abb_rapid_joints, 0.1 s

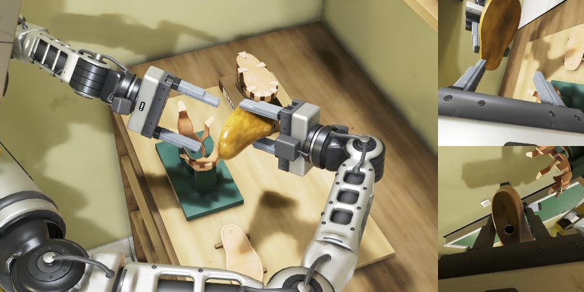R joints 84 49 -88 76 -11 78 10, 468 -119 264, -27 95 -14, -15 -19 -97, 52. L joints 69 38 -74 130 31 -44 -23, 423 -54 239, 54 -79 -30, -41 6 -91, 85. Torso joints 386. Base. Camera -57 -660 1004, 44 52 -73, 76 -65 0
T_ROB_R: MoveAbsJ [84.5,48.9,-87.7,76.5,-10.9,77.9,10.2], vmax, fine, tool0;
T_ROB_R: g_MoveTo 51.7;
T_ROB_L: MoveAbsJ [69.1,38.2,-74.3,129.7,30.7,-43.5,-22.9], vmax, fine, tool0;
T_ROB_L: g_MoveTo 85.5;
Set_torso [386.0];
Set_base [0.0,0.0,0.0];

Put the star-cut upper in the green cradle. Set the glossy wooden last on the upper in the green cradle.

T_ROB_R: g_MoveTo 42.0;
T_ROB_L: MoveAbsJ [57.3,38.0,-69.9,129.5,12.6,-31.9,-21.4], vmax, fine, tool0;
